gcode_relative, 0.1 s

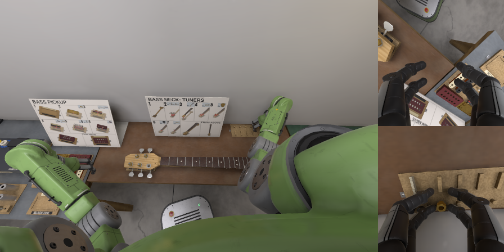R 430 -592 28, 7 -3 -100, 33 94 0, 24, tips 19 -20 147, 18 20 147, -18 20 147, -18 -18 146. L 386 410 135, 0 0 -100, -39 92 0, 55, tips 19 36 147, 18 -36 147, -18 -36 147, -18 35 147. Base. Head -16 57. Camera 100 -20 790, 52 -15 -84, -28 -96 0

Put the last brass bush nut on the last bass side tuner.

T1 G91 G1 X0.0 Y0.0 Z0.0 A0.0 B0.0 C0.0 S11.6
T1 M100 (ring) 0.0 1.3 -0.3
T2 G91 G1 X0.0 Y0.0 Z0.0 A0.0 B0.0 C0.0 S55.1
